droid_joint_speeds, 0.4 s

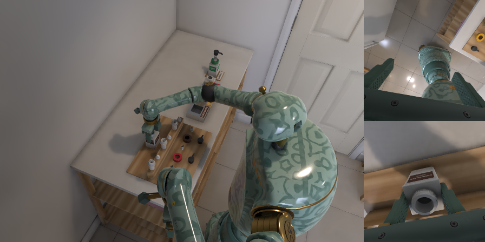R joints 65 40 -65 75 99 -105 78, 547 -296 85, 0 0 -100, -24 -97 0, 55. L joints 143 52 -109 123 160 -112 103, 350 218 408, 0 0 -100, 0 -100 0, 110. Torso joints 345. Base. Camera 300 563 1292, 7 -63 -77, -99 -15 3

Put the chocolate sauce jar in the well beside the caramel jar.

[0.23, 0.10, -0.02, 0.20, 0.32, -0.32, 0.26, 0.55, 0.00, 0.00, 0.00, 0.00, 0.00, 0.00, 0.00, 0.00, 0.000, 0.000, 0.000, 0.000]
